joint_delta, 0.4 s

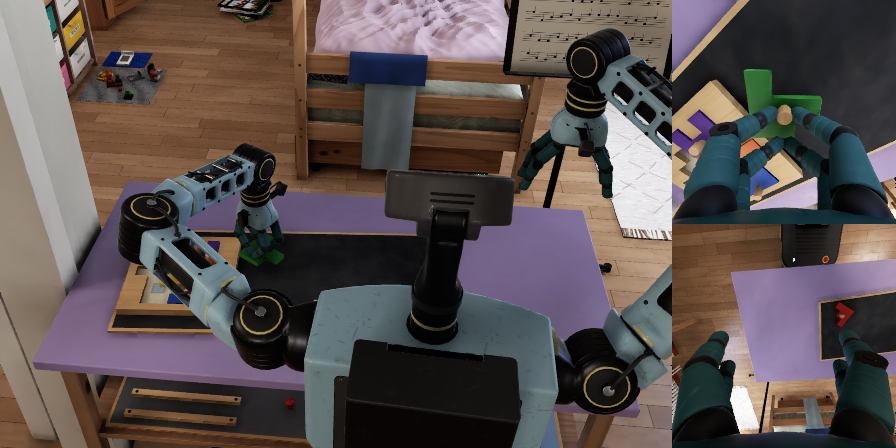R joints 156 40 -117 91 138 -109 -43, 384 -199 1174, 0 0 -100, 0 100 0, 112, tips 19 -66 131, 19 66 131, -19 66 131, -19 -66 131. L joints 108 61 -117 89 99 -79 87, 509 360 837, 1 0 -100, -48 -88 0, 11, tips 18 14 131, 19 -13 131, -19 -7 128, -19 7 128. Torso joints 587. Base. Camera -613 41 1860, 76 10 -64, 15 -99 1

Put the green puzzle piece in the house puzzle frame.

R500499500497500499499500i500500500m500500500r500500500 L589719476561442415590489t500488495i500520491m500511495r500489495 T499 B500500500
